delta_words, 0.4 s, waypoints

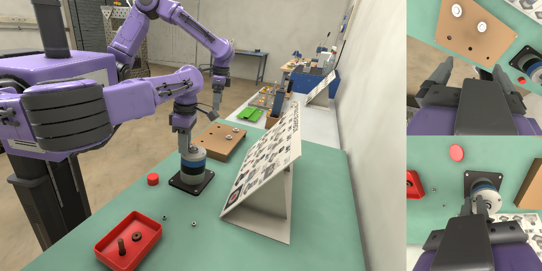R -37 348 575, 0 100 0, 23 0 97, 15. L 80 291 866, 0 100 0, -17 0 -98, 94. Base. Camera 488, 3 46 89, 100 -7 0

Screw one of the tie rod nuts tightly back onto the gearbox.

R up 1 ccw 58 L right 0 B500500500
